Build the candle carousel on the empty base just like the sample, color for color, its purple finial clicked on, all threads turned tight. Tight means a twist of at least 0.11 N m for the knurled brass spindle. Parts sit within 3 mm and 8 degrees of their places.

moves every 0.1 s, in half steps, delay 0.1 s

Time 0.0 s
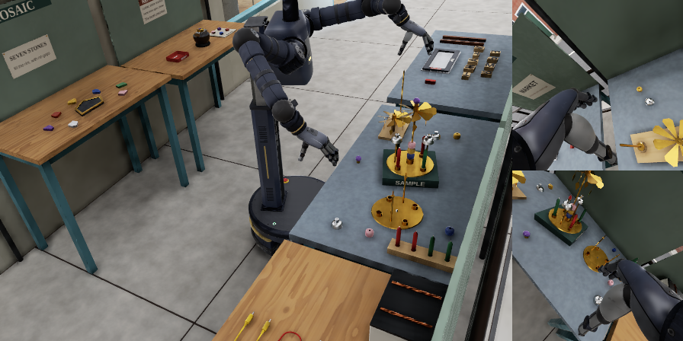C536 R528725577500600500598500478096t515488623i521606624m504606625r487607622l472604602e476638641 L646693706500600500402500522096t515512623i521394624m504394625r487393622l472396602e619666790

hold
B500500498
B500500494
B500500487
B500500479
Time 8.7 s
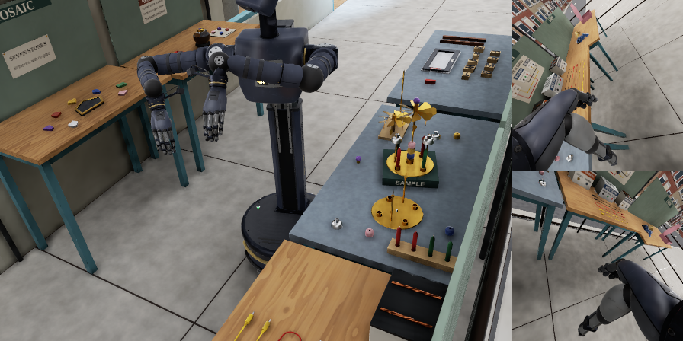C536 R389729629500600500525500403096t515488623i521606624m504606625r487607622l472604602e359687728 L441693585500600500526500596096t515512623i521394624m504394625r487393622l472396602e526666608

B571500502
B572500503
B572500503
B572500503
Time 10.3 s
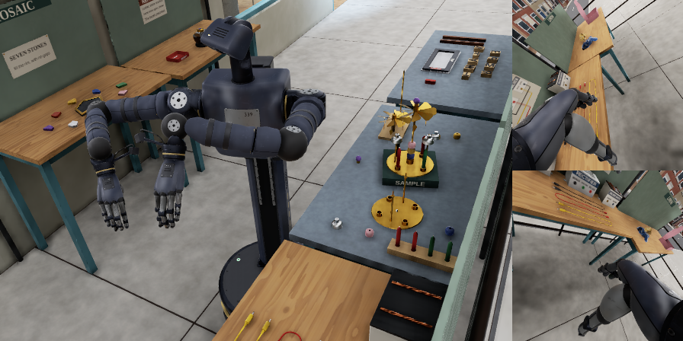C536 R365729529500600500527500404096t515488623i521606624m504606625r487607622l472604602e333687628 L419693487500600500524500597096t515512623i521394624m504394625r487393622l472396602e503666512

B503500501
B500500505
B499500512
B500500520
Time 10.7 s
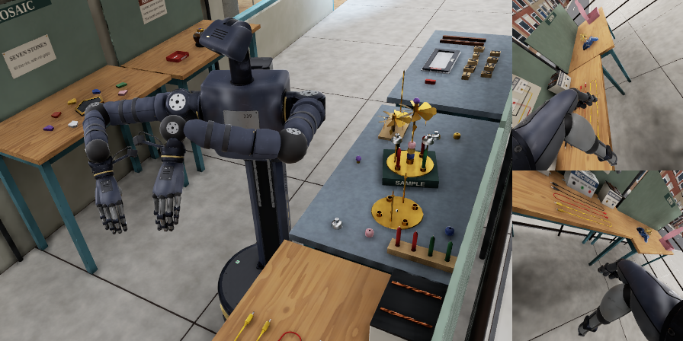C536 R366729527500600500528500404096t515488623i521606624m504606625r487607622l472604602e333687625 L419693485500600500524500597096t515512623i521394624m504394625r487393622l472396602e503666510

B500500527
B500500534
R503500499 L503500499 B500500540
L504498502 B500500546
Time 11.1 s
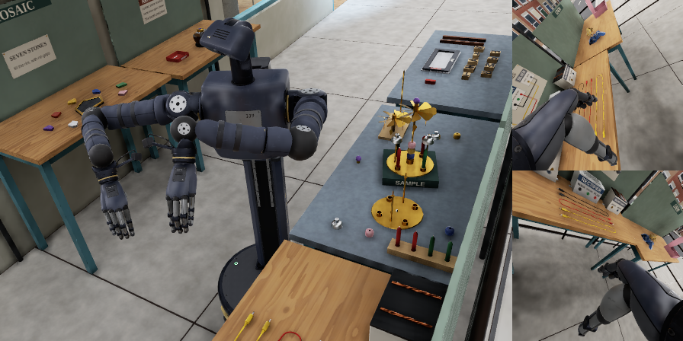C536 R373729519500600500535500406096t515488623i521606624m504606625r487607622l472604602e333687614 L429693481500600500516500599096t515512623i521394624m504394625r487393622l472396602e511666513

R503500499 B500500552
L503500499 B500500558
B500500563
R503498499 B500500567
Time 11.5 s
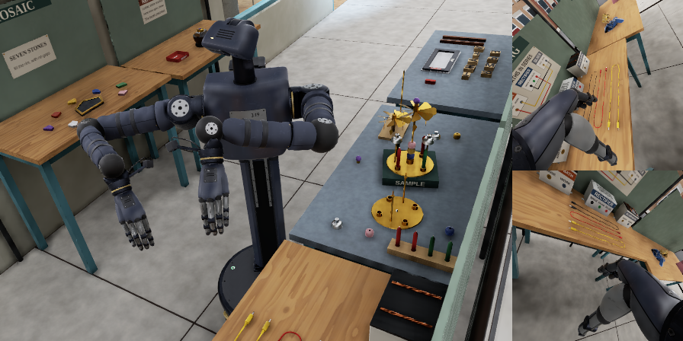C536 R390729505500600500549500413096t515488623i521606624m504606625r487607622l472604602e335687593 L451693476500600500501500600096t515512623i521394624m504394625r487393622l472396602e527666520

L504500502 B500500571
B500500575
B500500579
B500500581
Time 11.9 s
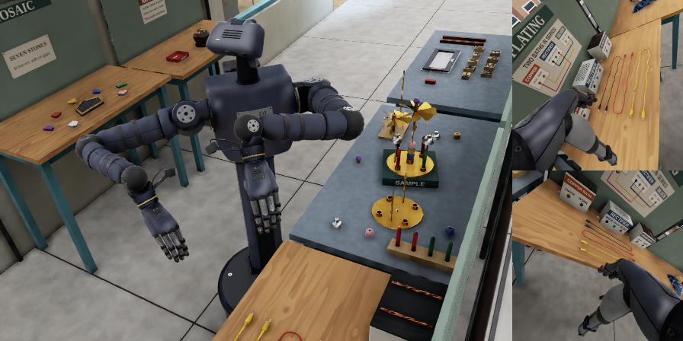C536 R416729490500600500566500425096t515488623i521606624m504606625r487607622l472604602e344687564 L482693474500600500480500598096t515512623i521394624m504394625r487393622l472396602e548666533

B500500583
B500500584
B500500585
B500500586
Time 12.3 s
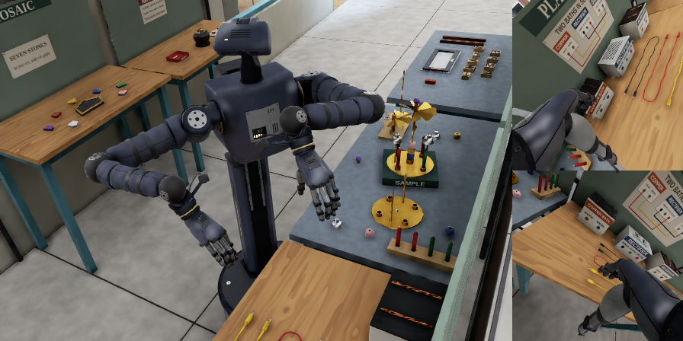C536 R449729479500600500583500444096t515488623i521606624m504606625r487607622l472604602e361687534 L518693481500600500456500590096t515512623i521394624m504394625r487393622l472396602e566666554

B500500586
B500500584
B501500582
B501500580
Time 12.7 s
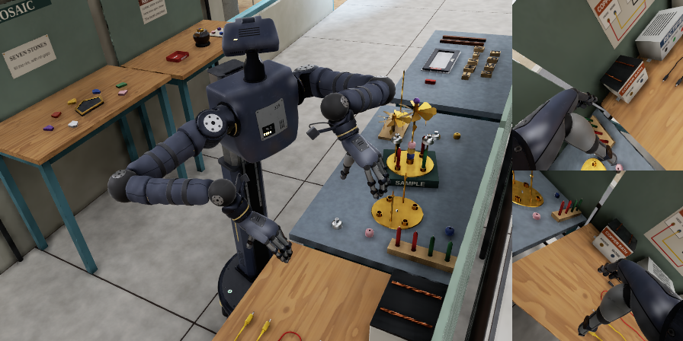C536 R486729478500600500594500466096t515488623i521606624m504606625r487607622l472604602e387687508 L551693497500600500435500576096t515512623i521394624m504394625r487393622l472396602e580666580

B500500578
B500500574
L499498502 B500500570
B500500565
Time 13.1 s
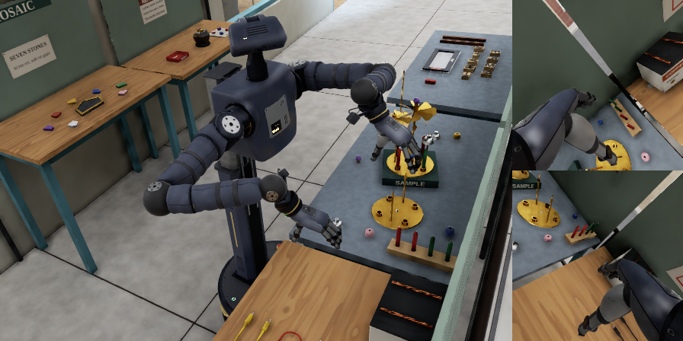C536 R518729485500600500599500489096t515488623i521606624m504606625r487607622l472604602e415687491 L578693518500600500419500559096t515512623i521394624m504394625r487393622l472396602e586666606

B500500561
B500500556
L498500499 B500500550
R498500499 B500500544
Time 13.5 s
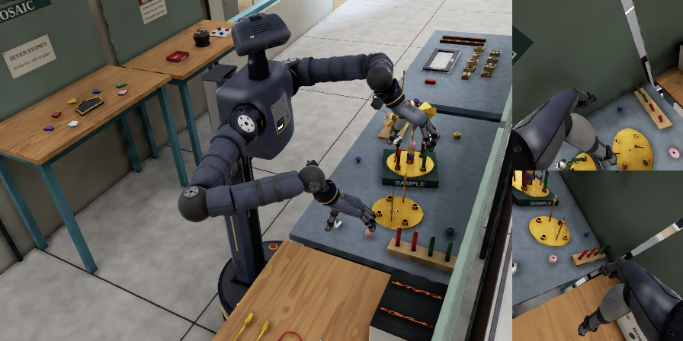C536 R542729495500600500600500508096t515488623i521606624m504606625r487607622l472604602e440687482 L595693539500600500410500543096t515512623i521394624m504394625r487393622l472396602e586666627

B500500537
B500500531
R498500499 B500500524
L499500497 B500500517
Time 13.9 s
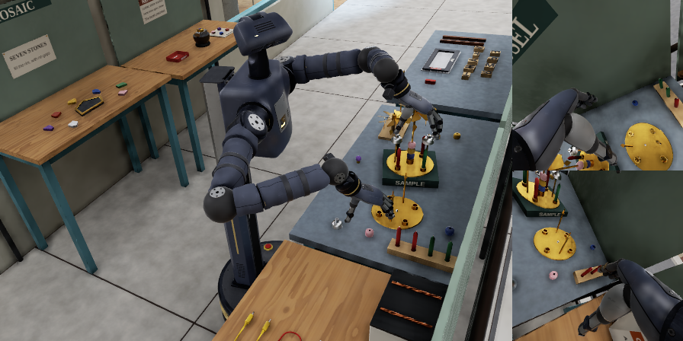C536 R556729504500600500598500519096t515488623i521606624m504606625r487607622l472604602e456687479 L603693554500600500405500532096t515512623i521394624m504394625r487393622l472396602e585666640

R498500499 L497498496 B500500510
hold
hold
L500500500
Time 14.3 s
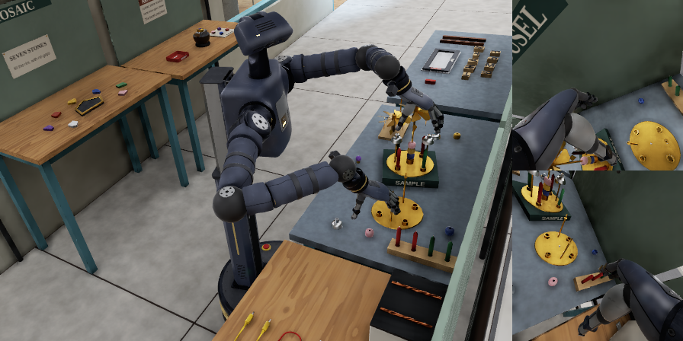C536 R560729507500600500597500523096t515488623i521606624m504606625r487607622l472604602e460687479 L605693558500600500404500529096t515512623i521394624m504394625r487393622l472396602e584666643

hold
hold
hold
Lm500503500
Li498500500m500520498r500513502l500503502
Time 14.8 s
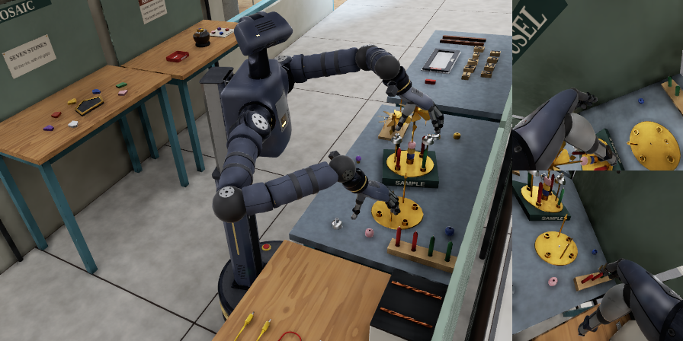C536 R560729507500600500597500523096t515488623i521606624m504606625r487607622l472604602e460687479 L605693558500600500404500529096t515512623i521394624m504394625r487393622l472396602e584666643

Li496500500m500547483r500540494l502524507
Li495500500m502555459r502561468l506556494
Lm502538455r503550450l507560465
Li498500500m502514469r502523458l504536454
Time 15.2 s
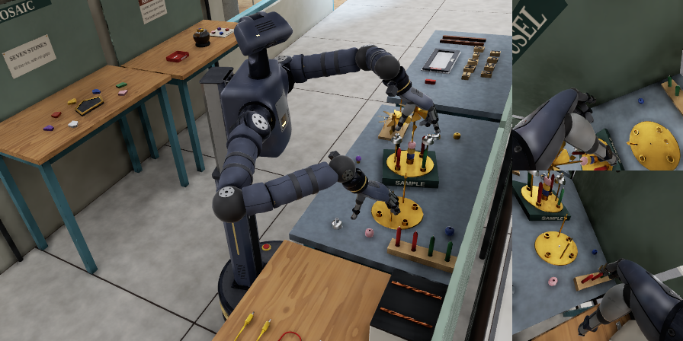C536 R560729507500600500597500523096t515488623i521606624m504606625r487607622l472604602e460687479 L605693558500600500404500529075t515512623i517395624m505450596r488449602l476441604e584666643

Lr501504479l501508468
Lm500500496r500500494l500499486
Lr500500495
Lr500499495l501500497
